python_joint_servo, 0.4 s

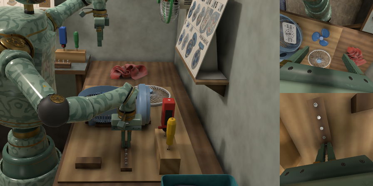R joints 73 54 -79 103 104 -101 -11, 476 -287 40, 0 0 -100, -100 0 0, 8. L joints 131 55 -95 129 -101 116 -144, 351 211 310, 0 0 -100, 0 100 0, 110. Torso joints 296. Base. Camera 449 -1219 700, 7 90 -43, 100 -6 4
right.servo_j([1.275, 0.949, -1.375, 1.791, 1.818, -1.758, -0.192])
right.gripper.move(0.008)
left.servo_j([2.291, 0.955, -1.662, 2.256, -1.768, 2.029, -2.511])
left.gripper.move(0.110)
torso.move(0.296)
base.move(0.000, 0.000, 0.000)

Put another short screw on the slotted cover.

right.servo_j([1.383, 0.953, -1.382, 1.876, 1.946, -1.871, -0.063])
right.gripper.move(0.007)
left.servo_j([2.291, 0.956, -1.663, 2.256, -1.768, 2.029, -2.513])
